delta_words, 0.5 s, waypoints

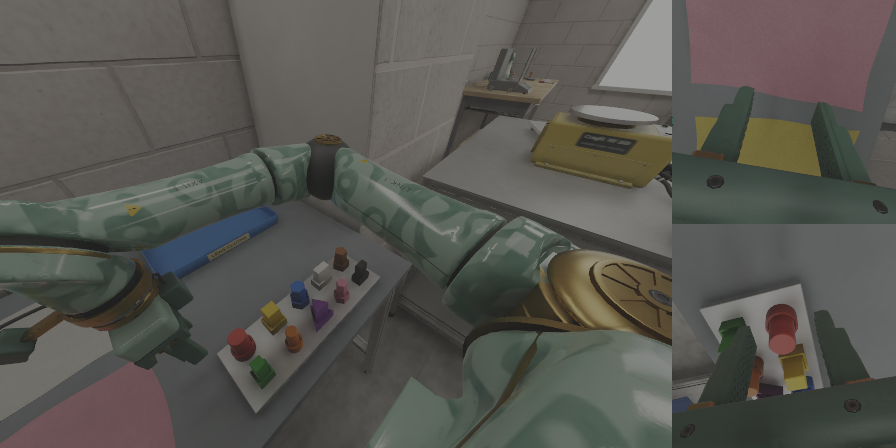R -214 337 145, 9 99 9, -73 0 69, 46. L -431 311 -60, 13 99 11, 67 0 -74, 46. Base. Camera 461, 0 63 77, 100 0 0

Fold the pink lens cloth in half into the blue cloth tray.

R left 63 down 27 near 61 tipnear 12 cw 2 tipleft 12 L right 4 down 50 near 2 tipaway 2 ccw 2 tipright 2 B500500500
